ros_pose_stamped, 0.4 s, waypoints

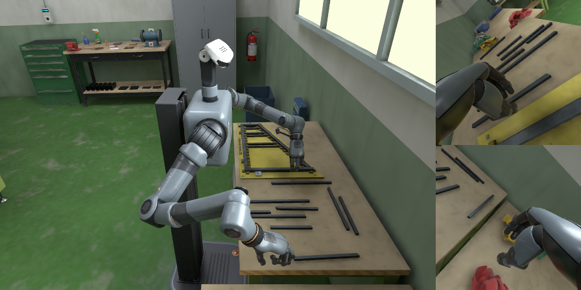R 300 -518 177, 5 1 -100, 98 18 5, 41, tips 17 18 124, 26 76 125, 6 76 125, -13 41 66. L 431 117 77, -1 -6 -100, -9 99 -6, 19, tips 17 -29 123, 25 -64 124, 6 -64 124, -13 -40 66. Base. Camera 231 -1091 909, -12 85 -51, 99 12 -4
right_pose: {position: {x: 0.3002, y: -0.5181, z: 0.1766}, orientation: {x: 0.640, y: 0.768, z: 0.022, w: 0.015}}
right_gripper: {position: 0.0413}
right_thumb: {thumb_x: 0.0166, thumb_y: 0.0179, thumb_z: 0.1238}
right_index: {index_x: 0.0262, index_y: 0.0757, index_z: 0.1246}
right_middle: {middle_x: 0.0056, middle_y: 0.0756, middle_z: 0.1249}
right_ring: {ring_x: -0.0131, ring_y: 0.0406, ring_z: 0.0662}
left_pose: {position: {x: 0.4309, y: 0.1173, z: 0.0768}, orientation: {x: 0.046, y: -0.999, z: 0.028, w: 0.006}}
left_gripper: {position: 0.0186}
left_thumb: {thumb_x: 0.0170, thumb_y: -0.0289, thumb_z: 0.1234}
left_index: {index_x: 0.0251, index_y: -0.0640, index_z: 0.1245}
left_middle: {middle_x: 0.0056, middle_y: -0.0640, middle_z: 0.1242}
left_ring: {ring_x: -0.0131, ring_y: -0.0405, ring_z: 0.0662}
base: {forward: 0.0000, left: 0.0000, turn_left: 0.000}

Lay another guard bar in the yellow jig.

right_pose: {position: {x: 0.3000, y: -0.5182, z: 0.1765}, orientation: {x: 0.640, y: 0.768, z: 0.022, w: 0.015}}
right_gripper: {position: 0.0415}
right_thumb: {thumb_x: 0.0165, thumb_y: 0.0174, thumb_z: 0.1230}
right_index: {index_x: 0.0258, index_y: 0.0764, index_z: 0.1246}
right_ring: {ring_x: -0.0133, ring_y: 0.0406, ring_z: 0.0663}
left_pose: {position: {x: 0.4349, y: -0.0521, z: 0.0764}, orientation: {x: 0.041, y: -0.999, z: 0.034, w: 0.002}}
left_gripper: {position: 0.0190}
left_thumb: {thumb_x: 0.0171, thumb_y: -0.0290, thumb_z: 0.1234}
left_index: {index_x: 0.0247, index_y: -0.0643, index_z: 0.1245}
left_middle: {middle_x: 0.0056, middle_y: -0.0644, middle_z: 0.1243}
left_ring: {ring_x: -0.0132, ring_y: -0.0405, ring_z: 0.0663}
base: {forward: 0.0000, left: 0.0001, turn_left: 0.000}
